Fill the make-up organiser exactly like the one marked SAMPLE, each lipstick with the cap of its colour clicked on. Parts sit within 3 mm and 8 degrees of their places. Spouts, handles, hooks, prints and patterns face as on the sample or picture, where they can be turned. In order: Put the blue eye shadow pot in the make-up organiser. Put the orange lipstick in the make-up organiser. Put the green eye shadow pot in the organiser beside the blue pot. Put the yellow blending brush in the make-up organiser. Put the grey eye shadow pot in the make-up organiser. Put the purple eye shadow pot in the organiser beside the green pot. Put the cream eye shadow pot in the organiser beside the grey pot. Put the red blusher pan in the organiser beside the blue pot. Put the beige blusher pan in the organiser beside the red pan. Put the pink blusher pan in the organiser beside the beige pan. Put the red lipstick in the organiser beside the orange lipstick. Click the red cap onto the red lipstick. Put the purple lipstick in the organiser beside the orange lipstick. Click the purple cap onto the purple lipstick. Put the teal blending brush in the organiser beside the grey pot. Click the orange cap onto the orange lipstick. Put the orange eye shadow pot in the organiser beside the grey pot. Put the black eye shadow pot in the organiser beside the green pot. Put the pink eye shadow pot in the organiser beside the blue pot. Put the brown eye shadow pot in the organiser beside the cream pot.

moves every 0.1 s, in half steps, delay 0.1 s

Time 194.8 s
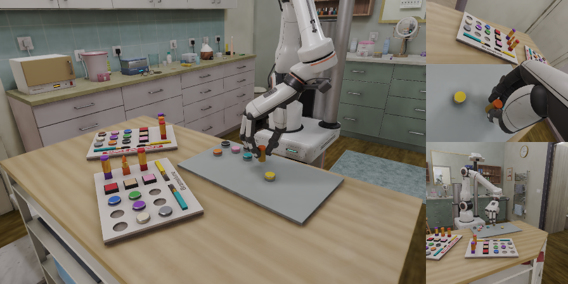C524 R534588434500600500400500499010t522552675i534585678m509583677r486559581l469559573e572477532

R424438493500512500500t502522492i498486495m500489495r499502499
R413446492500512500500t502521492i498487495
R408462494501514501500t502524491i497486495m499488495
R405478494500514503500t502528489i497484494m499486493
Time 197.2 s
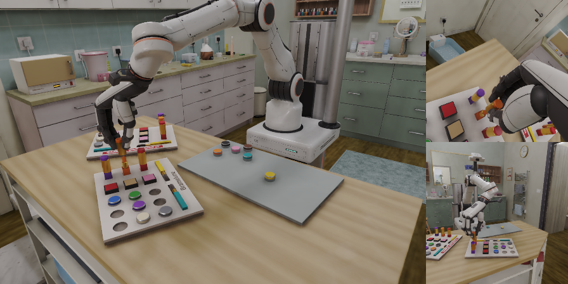C524 R435577426500600500412500548010t521553675i533585677m508582677r486561579l469560572e534499492

Rl501500500
hold
hold
R503498500
hold
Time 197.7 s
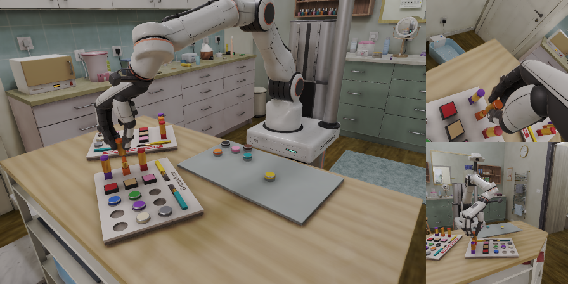C524 R435577426500600500412500548010t521552676i533584678m508582677r486561579l469560572e534499492

hold
hold
R504504502500500503500
R507508502501500507500
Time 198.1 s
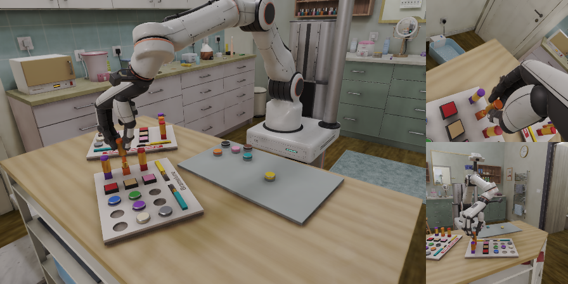C524 R435577426500600500412500548010t521552676i533584678m508582677r486561579l469560572e534499492

R505514503
R503520503500500503500
R500522503
R501516501
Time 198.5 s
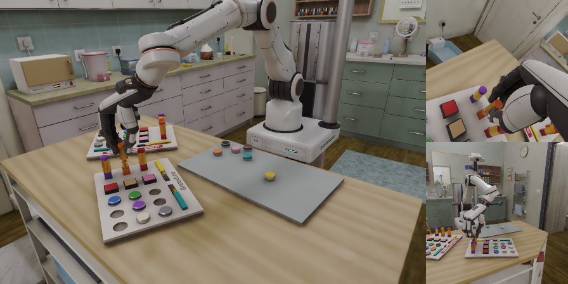C524 R436581426496600500412497548010t521552676i533584678m508582677r486561579l469560572e535498492

R501512501
R501510501
R501506501
hold
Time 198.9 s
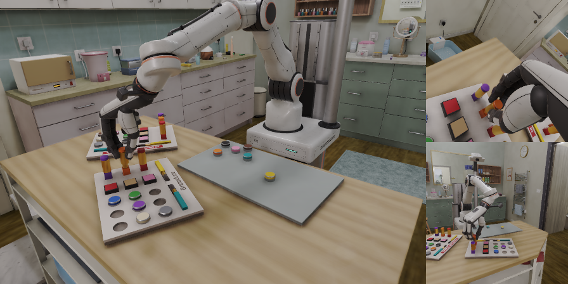C524 R436584426496600500412497548010t521552676i533584678m508582677r486561579l469560572e535499491

hold
R500506503
R500516503
R501524501
R501526501
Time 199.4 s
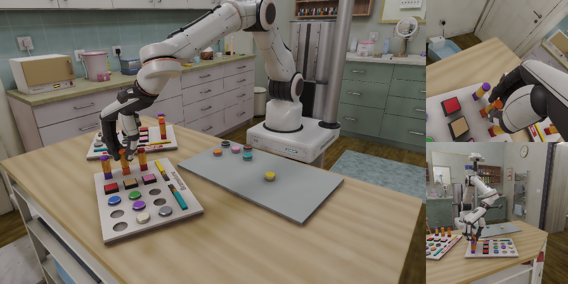C524 R436586426496600500412497548010t521552676i533584678m508582677r486561579l469560572e535499491

R501526501t502522492i497486495m500489495
R501532501t503525490i497484494m500488494
R503532503t505531488i498485495m500487494
R503530503t505533486i498485494m500487494
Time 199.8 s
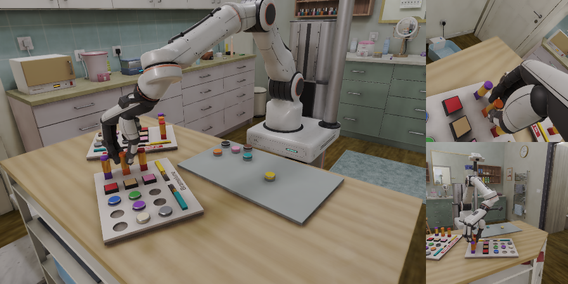C524 R435589426495600500412496548010t520552675i533584677m508581676r486561579l469560572e534500490

hold
hold
hold
R501516501
R501510501
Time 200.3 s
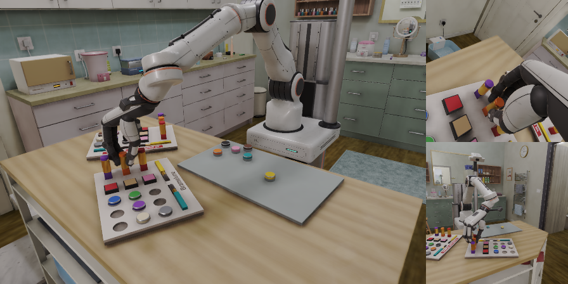C524 R435590426495600500412496548008t521553675i535584677m508581675r486561579l469560572e534500490

R501500501
R501492501
R501492501
Rt504528489i496485495
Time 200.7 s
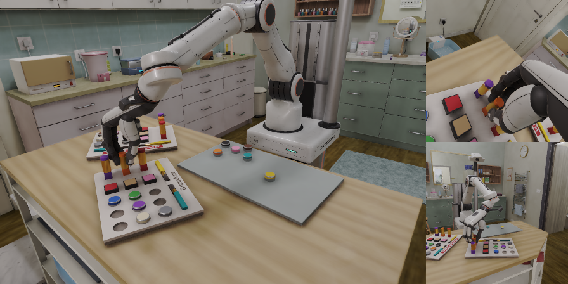C524 R436589426496600501412496548008t521553675i535585677m508581676r486561579l469560572e534500490

R501494501t503521492i497488496m500491496
Rt503520493
Ri497488496
hold
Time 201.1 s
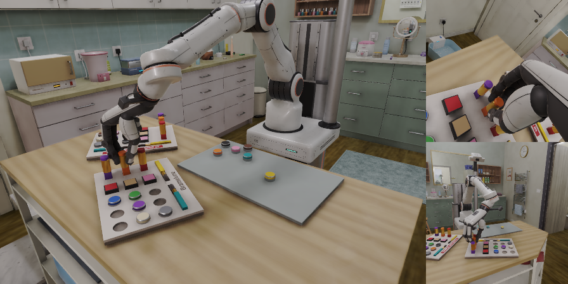C524 R436588426496600500412496548009t521553675i535586678m508581676r486561579l469560572e534500491

R501500501t501511496i498494498m500496498
R501502501t500501500i501500500m500500501
R501504501t500499500i500501500m500501500
Rt500499500i500501500m500502500
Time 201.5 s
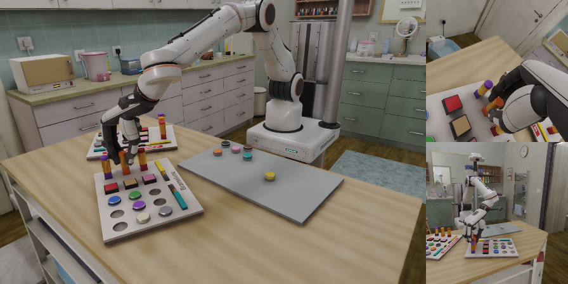C524 R436589426496600500412496548011t521552675i535586678m508582676r486561579l469560572e534500491

Rt500499500i500502500
Rt500498500i500503500m500503500
R499494501499500499500t500497500i500503500m500503500
R499486501499500496500m500503500
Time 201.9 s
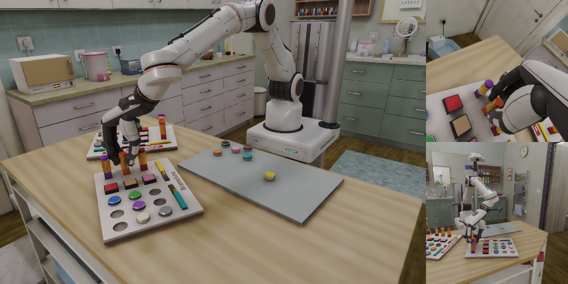C524 R436589426496600500412497548015t521550676i535589678m508584676r486561579l469560572e534500490

R500472503500500494500i500499500m500501500
R500456503t500497500i499498500m500501501r500498505l501498505
R505452503500500497500t500492501i499503500m500506501l500498504
R515460508m500507501r501497510l500497507
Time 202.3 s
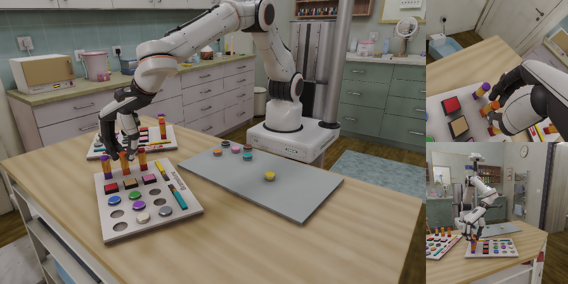C524 R435584426499600500412499548020t521547676i535590678m508587676r486561580l469559573e534500491

R532476514r500499506l500499503
R551488524t501498500r500500505l502497505
R572496532r499500503l502498504
R582498537t500499500r500500503
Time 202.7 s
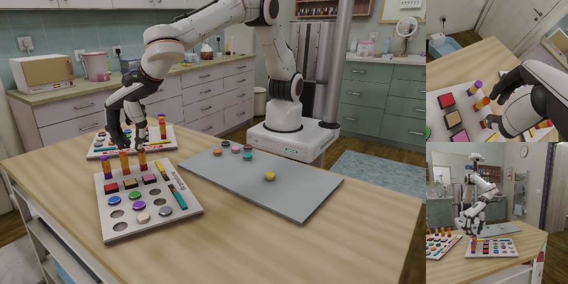C524 R442578429500600500412500548032t521540676i534593678m508594678r486558589l469556579e539494495

R587498540r500500502l500500502
R587498540r500499502l500501502
R590500540
R589500539
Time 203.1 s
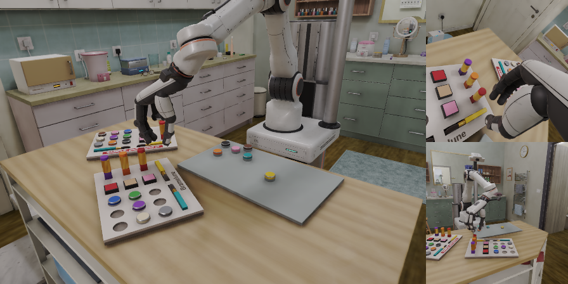C524 R461578437499600500412499548033t521539676i534593678m508594678r486558593l470555583e551485506

R589504539l500500501
R587514540
R588526542
R587538540
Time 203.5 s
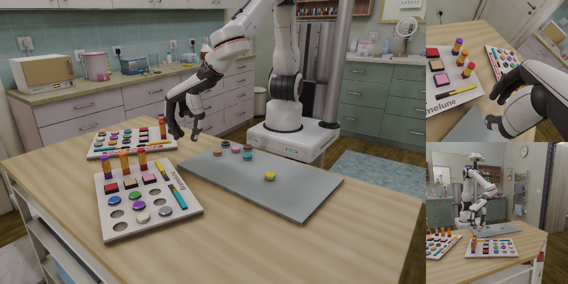C524 R480580445499600500412499548033t521539676i534594678m508594678r486557593l469555585e562480517

R582544537
R566542529
R547534520
R528522513
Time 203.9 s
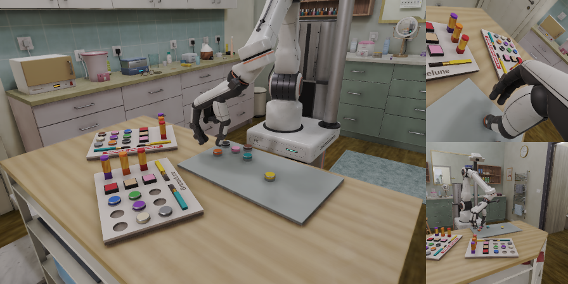C524 R497589453499600500412499548033t521539676i534594678m508594678r486557593l469555585e568478525

R512512508
hold
hold
hold
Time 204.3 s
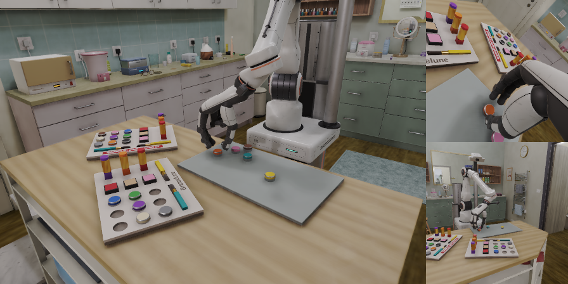C524 R501592455500600500412500548033t521539676i534594678m508594678r486557593l469555585e568478526

hold
hold
R499500501
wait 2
R500498500
hold
R499500501
